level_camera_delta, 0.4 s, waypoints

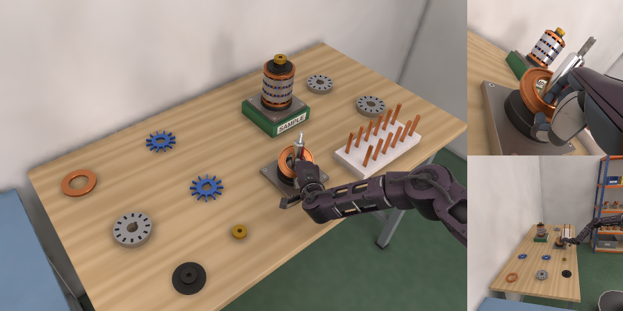R 177 839 733, -10 82 57, 3 -57 82, 9, tips 15 24 91, 15 53 93, 5 38 52, -8 36 47, -18 35 42. Base. Camera 891, 0 72 69, 100 0 0

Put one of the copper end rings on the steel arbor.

R501508501501500499491t501520489i505478483m500500500r500500500l500500500 B500500500
